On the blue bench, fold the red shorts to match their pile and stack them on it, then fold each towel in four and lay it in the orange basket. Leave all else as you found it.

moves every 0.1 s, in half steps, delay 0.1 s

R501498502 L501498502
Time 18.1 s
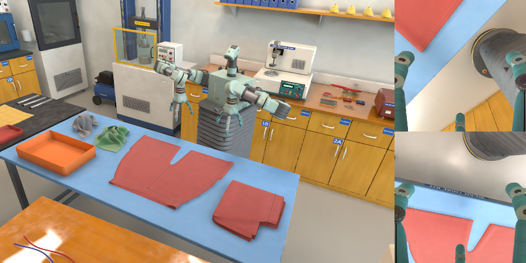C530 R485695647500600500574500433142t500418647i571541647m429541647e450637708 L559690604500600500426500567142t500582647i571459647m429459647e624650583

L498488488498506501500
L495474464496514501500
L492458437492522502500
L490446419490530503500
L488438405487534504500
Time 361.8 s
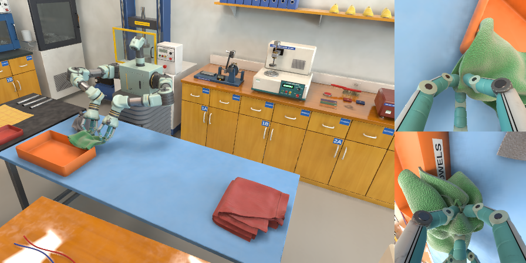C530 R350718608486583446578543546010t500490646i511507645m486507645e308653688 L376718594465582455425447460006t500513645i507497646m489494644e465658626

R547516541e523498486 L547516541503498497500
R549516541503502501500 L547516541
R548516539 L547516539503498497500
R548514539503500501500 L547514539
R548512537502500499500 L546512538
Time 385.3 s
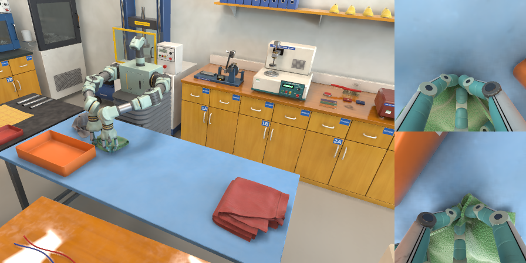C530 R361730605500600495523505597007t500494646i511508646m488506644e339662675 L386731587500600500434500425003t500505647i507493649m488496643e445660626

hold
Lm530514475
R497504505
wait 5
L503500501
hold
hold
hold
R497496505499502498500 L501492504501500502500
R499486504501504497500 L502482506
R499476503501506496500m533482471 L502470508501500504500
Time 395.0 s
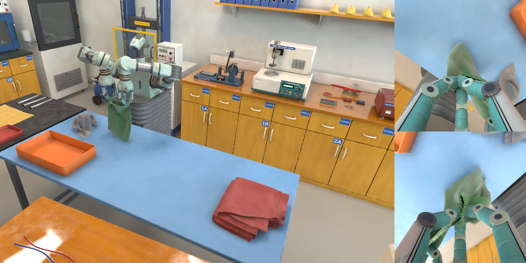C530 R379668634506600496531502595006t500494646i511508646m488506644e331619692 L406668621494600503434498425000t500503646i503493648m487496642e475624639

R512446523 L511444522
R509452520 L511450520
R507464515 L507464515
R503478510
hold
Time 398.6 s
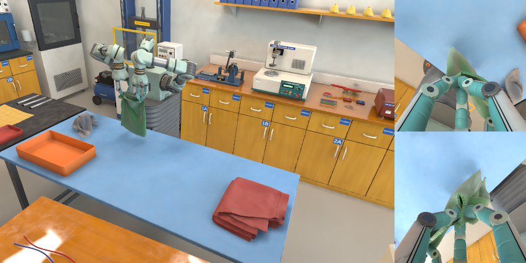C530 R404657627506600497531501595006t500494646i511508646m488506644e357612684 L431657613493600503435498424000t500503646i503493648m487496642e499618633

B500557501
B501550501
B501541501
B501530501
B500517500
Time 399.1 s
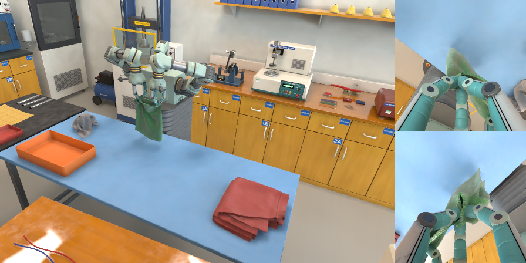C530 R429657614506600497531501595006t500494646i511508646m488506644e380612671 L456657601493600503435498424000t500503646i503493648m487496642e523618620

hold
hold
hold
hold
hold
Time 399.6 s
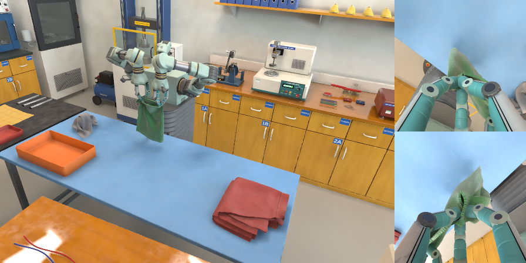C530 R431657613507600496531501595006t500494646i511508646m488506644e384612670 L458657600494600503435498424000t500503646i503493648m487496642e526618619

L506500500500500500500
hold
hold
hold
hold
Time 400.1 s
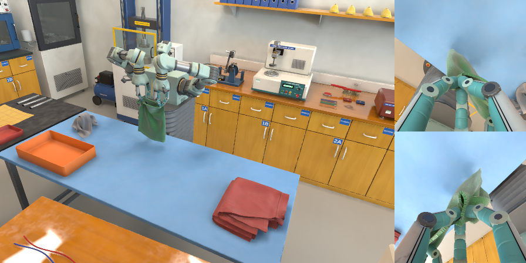C530 R432657613506600497530501595006t500494646i511508646m488506644e385612669 L459657599494600503435498424000t500503646i503493648m487496642e527618619

hold
hold
hold
hold
hold
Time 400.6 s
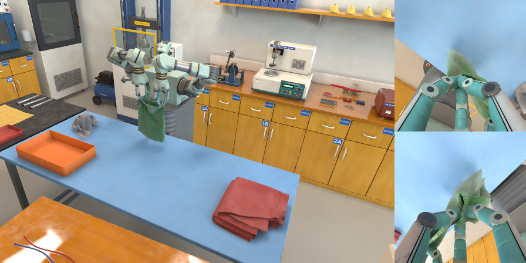C530 R432657613506600497531501595006t500494646i511508646m488506644e385612669 L459657599494600503435498424000t500503646i503493648m487496642e527618619

hold
R495498518 L495498518
R492498534 L490498533
R487500551 L487500551
R484502560 L484500560
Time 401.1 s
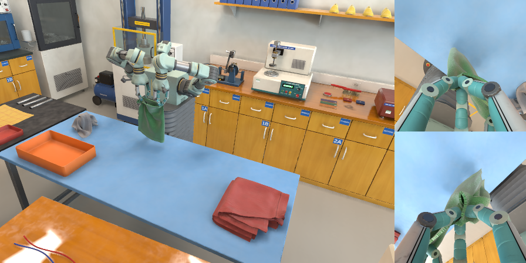C530 R431657614506600497530501595006t500494646i511508646m488506644e383612670 L459658601494600503435498424000t500503646i503493648m487496642e527618619

R482504567 L482504567
R485506570 L483506569
R486508572502502499500 L483510571500502500500
R486510572 L486510572
R486512572 L486512572
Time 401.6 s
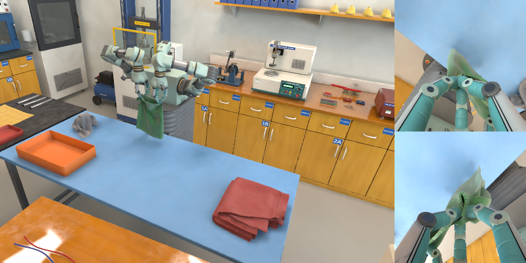C530 R429659626506600496531502595006t500494646i511508646m488506644e373611675 L455659613494600503435498424000t500503646i503493648m487496642e526618618

R488516571 L488514571
R489518569 L489516569
R492520566 L490518566
R492520559 L493520561
R493520551 L493520551
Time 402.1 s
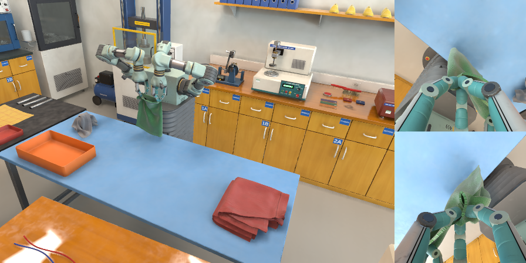C530 R426662639507600497531501595006t500494646i511508646m488506644e364612680 L453662626494600502434498425000t500503646i503493648m487496642e525619617

R489518525 L491518524
R484516497 L486516496
R480516471 L480516471
R477518457 L476518459
R476520451 L474520454
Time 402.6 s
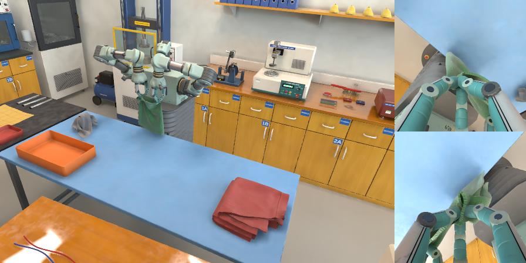C530 R424666643507600497531501595006t500494646i511508646m488506644e360614680 L451666629494600503434498425000t500503646i503493648m487496642e522620616

R474520452 L473520450
R471520450 L472522448
R470522447 L472522446
R469524443 L471524444
R470524440 L470526440
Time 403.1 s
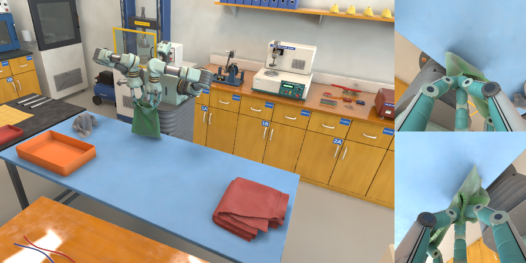C530 R419670633507600497531501595006t500494646i511508646m488506644e360618678 L446670619494600503434498425000t500503646i503493648m487496642e518623613

R467526439 L469526438
R467526439 L467528437
R467528439 L467528437
R467530439498500501500 L467530439
R467536439 L468534441
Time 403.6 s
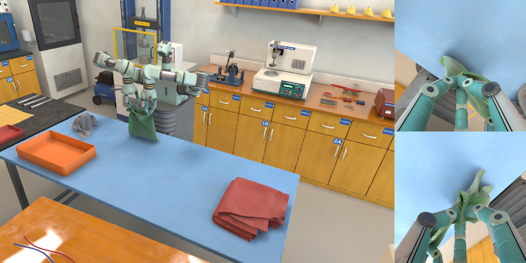C530 R413676620507600497531500595006t500494646i511508646m488506644e361622674 L440676607494600503434498425000t500503646i503493648m487496642e513626611

R468540441 L470540440
R471546442 L471546442
R471550444 L471550444
R472554446 L472554446
R472556448 L472556448
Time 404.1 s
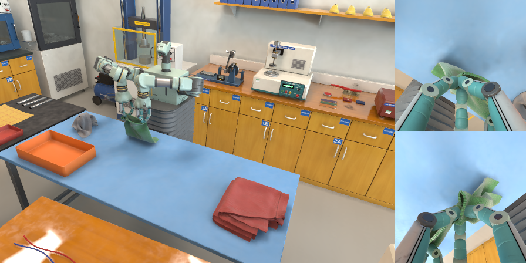C530 R407684608507600497531501595006t500494646i511508646m488506644e363628668 L434684595494600503434498425000t500503646i503493648m487496642e506631608

R473556450 L473558450
R474558452498500501500 L474558452
R474558454496500501500 L476558453496500501500
R474558454495500504500 L476558453495500504500
R475558456493500504500 L477558455493500504500
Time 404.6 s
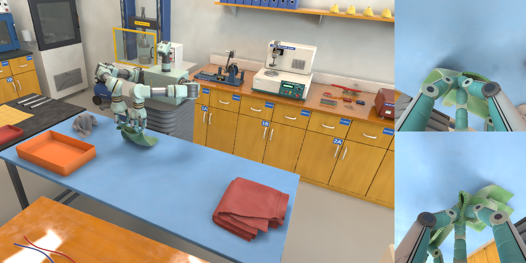C530 R402696598506600497531501595006t500494646i511508646m488506644e366636663 L429696585494600503434498425000t500503646i503493648m487496642e500638605

R477558457 L477558457493500504500
R479558461492500502500 L479558461492500502500
R477558463 L481558462492500502500
R481558466492500502500 L480558464
R481558468 L481556468495500504500
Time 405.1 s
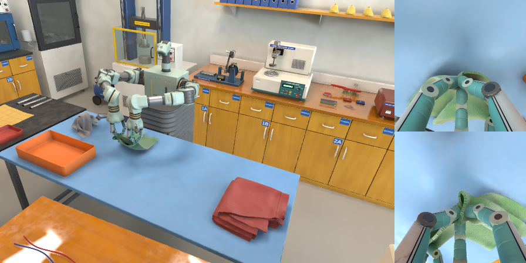C530 R398707589504600493531505595006t500494646i511508646m488506644e368645659 L425707576492600499434494425000t500503646i503493648m487496642e495646603

R484556471494500502500 L484556470495500504500
R485554473494502502500 L487554473
R486552477495502504500 L488554477494500502500
R487550479495502504500 L489550478
R488548483 L490548482494500502500
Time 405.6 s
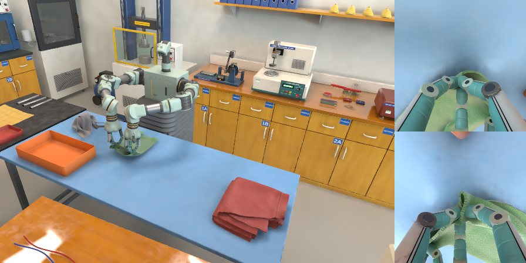C530 R395719582503599490531509595006t500494646i511508646m489506644e371653656 L421719569490599496434491425000t500503646i503493648m487496642e491654602

R491544484496500501500 L491544484
R493532492 L492532490
hold
L498504501
hold
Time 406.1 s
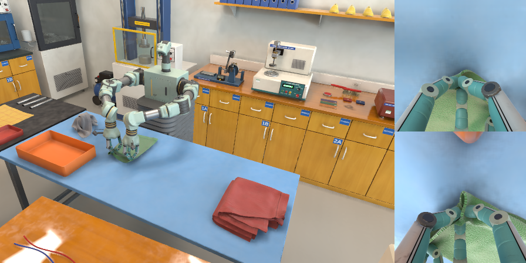C530 R393727579502599488531511594006t500494646i511508646m489506644e373659654 L420727566489599494434489426000t500503646i503493648m487496642e489659601

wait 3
R501498502
hold
hold
R501496504
hold
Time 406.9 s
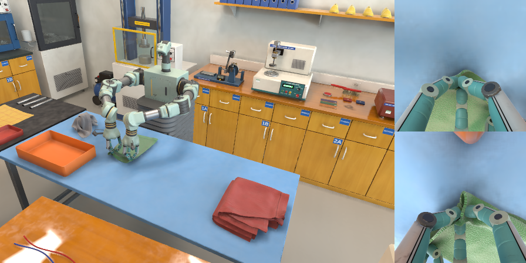C530 R393727579502599488531511594006t500494646i511508646m489506644e373659654 L419727566489599494434488426000t500503646i503493648m487496642e489659601

hold
R499496503t500528479i467479471m530483475
Rt500514490i479486486m519489489
Rt500497499i496496498m504498500
R497498503t500490501i503500501m498502503
Rt500487500i507504501m493506503
R495498504t500491500i503503500m495504502
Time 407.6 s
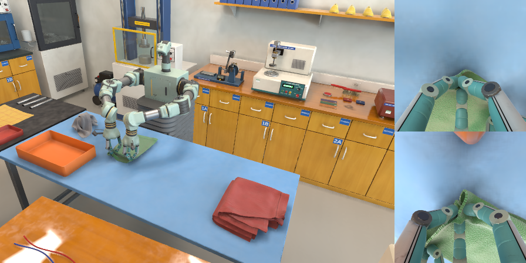C530 R393727578502599488531511594013t500486647i514507647m487507646e373659654 L419727566489599494434488426000t500503646i503493648m487496642e489659601

R496498506t500489500i508505500m491506501
R496496506t500497500i503502500m497502500
R496488508t500496500i505503500m495503499
R496478508t500498500i503502500
R494464508t500497500i504502500m496502500
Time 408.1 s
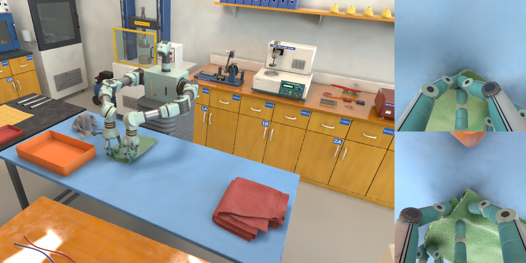C530 R392727579502599488531511594032t500475647i521512647m479512647e373659654 L419727566489599494434488426000t500503646i503493648m487496642e489659601

R492452509t500497500i503502500
R493444511t500497500i503502500m497501500
R492440513t500497500i503502500m497502500
R492442520502508499500i502501500m498501500
R492444528506518498500t500497500i502501500m498502500
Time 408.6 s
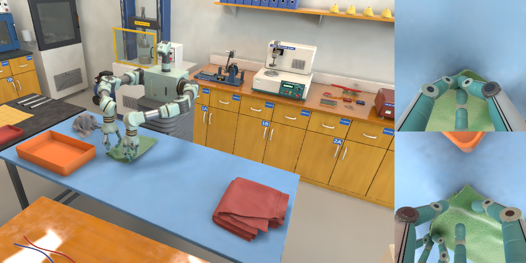C530 R390718580502599488531511594042t500471647i525515647m475514647e371654655 L419727566489599494434488426000t500503646i503493648m487496642e489659601

R492444540508526498500t500498500m498501500
R492444553510528497500t500497500i502501500m497501500
R494446565510528497500i502501500m498501500
R495450573510528497500t500498500i503502500m498501500
R497458575510530497500i502501500
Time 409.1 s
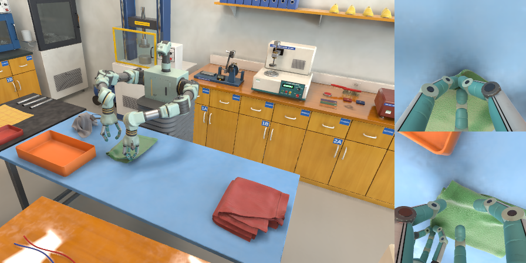C530 R389707588502600492546506589049t500467647i528516647m472516647e367646659 L419727566489599494434488426000t500503646i503493648m487496642e489659601

R496464573508530499500t500498500i502501500m498501500
R497474568508530499500
R498480564506532500500t500498500i502501500m498501500
R498484559504532501500
R500486557504532501500t500498500i502501500m498501500
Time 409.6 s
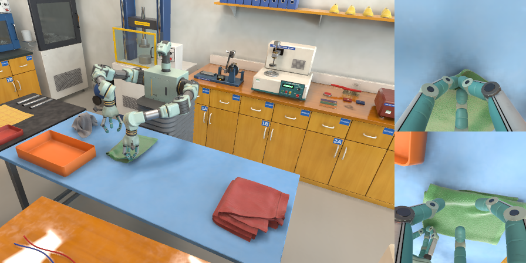C530 R388702601501600497563502577054t500465647i530517647m470517647e358639666 L419727566489599494434488426000t500503646i503493648m487496642e489659601

R500488557504532501500
R500490557504532501500t500498500i502501500m498501500
R502492556503532501500
R501494554503530501500
R502496539502522499500
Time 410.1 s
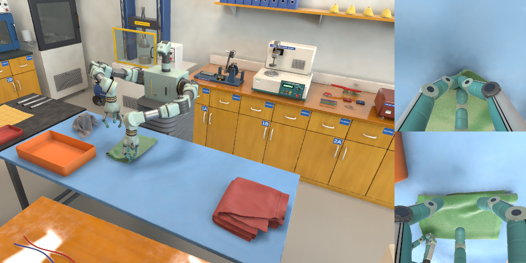C530 R388700612500600499578501562059t500462647i533519647m467519647e352636672 L419727566489599494434488426000t500503646i503493648m487496642e488659601

R502496525502514499500
hold
hold
hold
hold
hold
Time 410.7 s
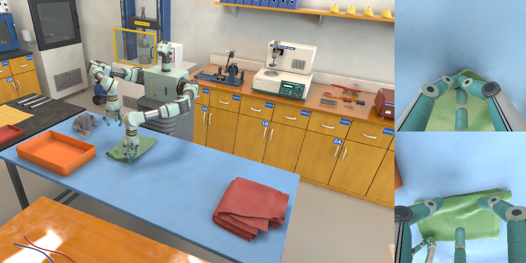C530 R388700615500600500583500555060t500462647i533519647m467519647e349636674 L419727566489599494434488426000t500503646i503493648m487496642e488659601

hold
hold
R503498501
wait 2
R521500506t500502500i499499500m501499500
R540500508500502500500t500501500m501500500
R563504511500504500500t500508498i490494497m510495497
R574506514500506500500t500504500i497498500m504498500
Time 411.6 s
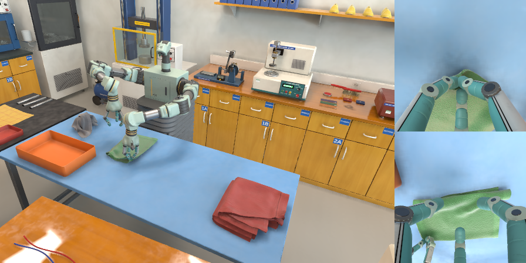C530 R390700616500600500583500555058t500463647i532518647m468518647e350636674 L419727566489599494434488426000t500503646i503493648m487496642e488659601

R578510514500508500500t500508498i491495497m509495497
R583514517500508500500t500515495i482490493m518490493
R587518516500508500500t500503499i496498499m503498499
R590522517500508500500t500508498i490495497m510494497
R591524514500508500500t500497502i503502503m497502503
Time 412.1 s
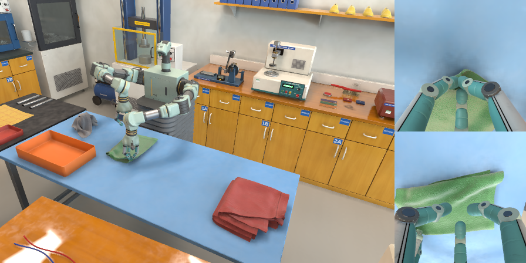C530 R405702618500600500586500551025t500478643i516509642m484510642e357637668 L419727566489599494434488426000t500503646i503493648m487496642e488659601

R591528514500508500500t500498503i505503504m496502504
R591530514500508500500t500500501i500500501m500500501
R591534514500508500500t500500502i503501502m497502502
R593538514499508498500t500504499i494496498m506497498
R597546513499508498500t500500501i502501502m498501502
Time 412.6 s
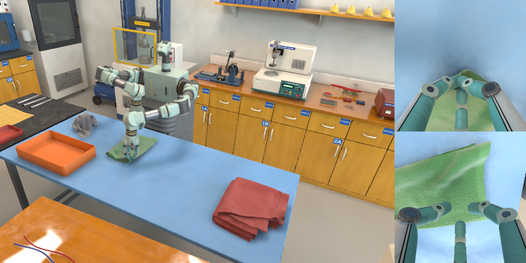C530 R423708620499600500588501547029t500476646i519511645m482511645e367640661 L419727566489599494434488426000t500503646i503493648m487496642e488659601

R596552511499508498500t500504499i495497499m505497499
R590556511500508500500t500499500i502501501m498501501
R570556509t500499501i502501501m498501501
R549552507498506501500
R529546505
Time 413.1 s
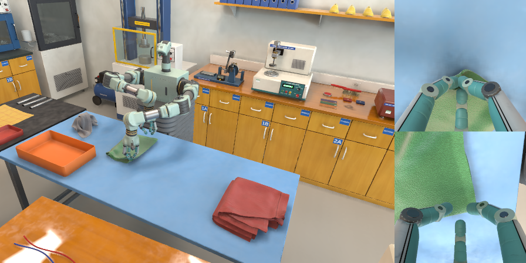C530 R441718622500600500591500542027t500478646i518510646m482510646e380648654 L420727566489599494434488426000t500503646i503493648m487496642e488659601

R514540504
R507534502
R505530503
R503524503
R501520502
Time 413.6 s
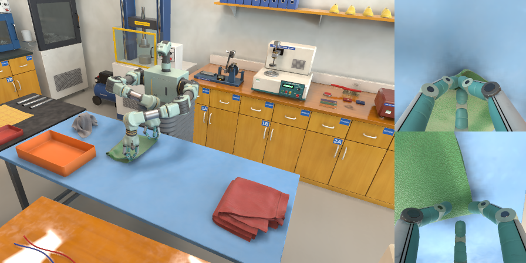C530 R445727622499600500592501540030t500477647i520511647m481511647e383653652 L419727566489599494434488426000t500503646i503493648m487496642e488659601

R499514503
hold
hold
hold
hold
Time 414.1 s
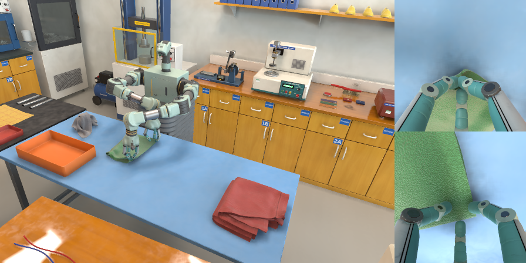C530 R445730622499600500591501540030t500477647i520511647m481511647e383656651 L420727566489599494434488426000t500503646i503493648m487496642e488659601

hold
R501500502
R501502502
hold
R499504503
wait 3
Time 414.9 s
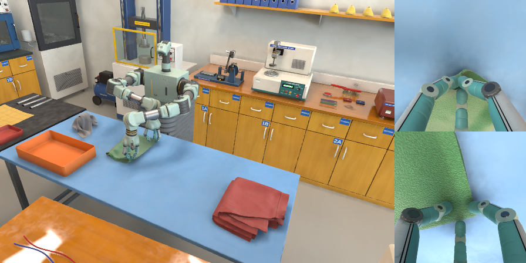C530 R445731622499600500591501540030t500477647i520511647m481511647e383656651 L420727566489599494434488426000t500503646i503493648m487496642e488659601

R499502503t500501499
hold
Ri500501500
R499502503
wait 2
Rt500504501i496498501m504497500
R500502500
Rt500504500i496497500m505497500
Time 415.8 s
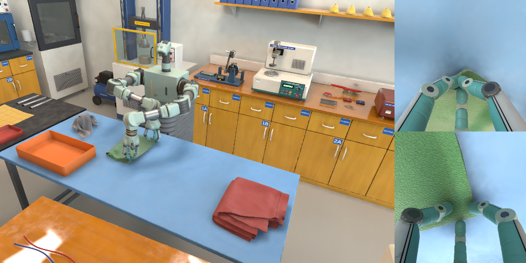C530 R445731622499600500591501540026t500479647i518511647m482510647e383656651 L420727566489599494434488426000t500503646i503493648m487496642e488660601

R497502499t500506500i495497500m505497500
R497504499t500506500i495497500m505497500
Ri496497500m505497500
R497504499t500506500i495497500m505497500
Rt500507499i495496499m506497499
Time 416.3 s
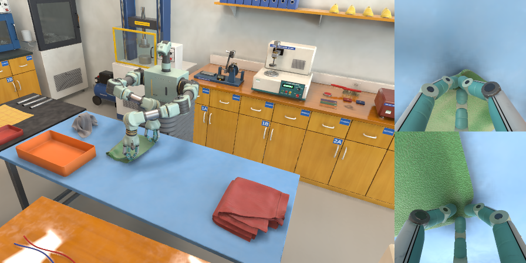C530 R445731622499600500592501540014t500485647i513508647m488507647e383656651 L420727566489599494434488426000t500503646i503493648m487496642e488660601

R497504499t500502499i499499499m506496499
R497506499m507496499
Rm507496499
Rm505496498
Rt500513494i484490491m517489488
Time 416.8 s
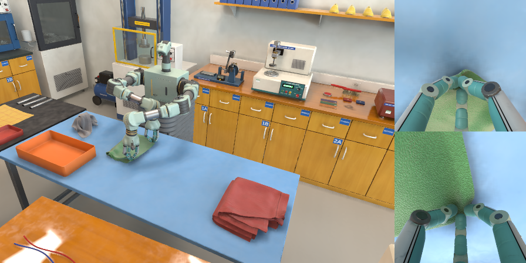C530 R445731621500600500592501540009t500486647i513508647m493505648e383657651 L420727566489599494434488426000t500503646i503493648m487496642e488660601

Rt500525485i471482478m529482473
Rt500532477i464479466m535479461
Rt500528479i467482468m533482464
hold
Ri468486471m532481465
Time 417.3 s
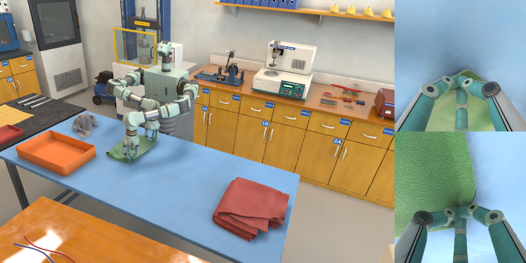C530 R444732621499600500592501540000t500492644i507499643m499502644e383657651 L420727566489599494434488426000t500503646i503493648m487496642e488660601

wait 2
R497488505 L498488507499498498500
R496476506 L495476510499498496500
R494460506501500497500 L490466516498498494500
R492452507 L487460517498498494500
R488446508 L485456520
R485444511 L483454518
